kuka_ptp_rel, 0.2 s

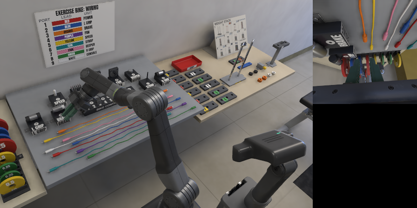R joints -12 38 57 50 77 95, 635 253 92, 1 77 -64, -100 1 0, 20. Torso joints 268. Base. Camera -215 483 974, 54 -50 -68, -60 -79 12

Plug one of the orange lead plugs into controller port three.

PTP_REL {A1 0.01, A2 0.12, A3 -0.16, A4 -0.01, A5 0.03, A6 0.02}
SET_torso({t1 -17.7})
